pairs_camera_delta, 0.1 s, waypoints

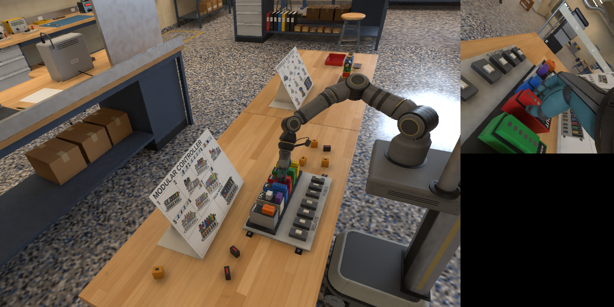R 219 99 1168, 7 84 54, -44 51 -74, 16, tips 13 23 104, 18 52 105, 3 52 104. Base. Camera 889, -7 -80 -60

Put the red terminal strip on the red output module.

position x=+0 y=+0 z=+0 rotation rx=+0.0 ry=+0.0 rz=-0.1 grip=+5 thumb thumb_x=+0 thumb_y=-3 thumb_z=+0 index index_x=+0 index_y=+3 index_z=+0 middle middle_x=+0 middle_y=+3 middle_z=+0 | base forward=-1 left=-1 turn_left=+0.0
